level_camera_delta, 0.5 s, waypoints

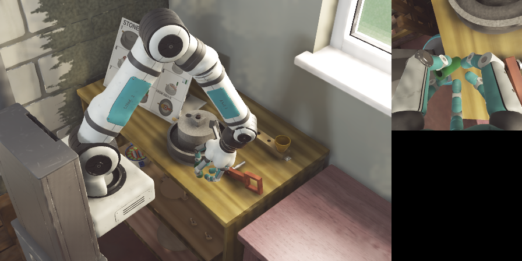R 27 1118 1099, -43 88 21, 74 48 -48, 35, tips 0 -28 146, 23 -7 145, 14 19 145, -15 20 145, -26 -4 146. Base. Camera 1199, 0 66 76, 100 0 0

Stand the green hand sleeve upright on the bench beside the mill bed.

R494533513463525523490t500506498i496501499m498497499r502497499l508498498
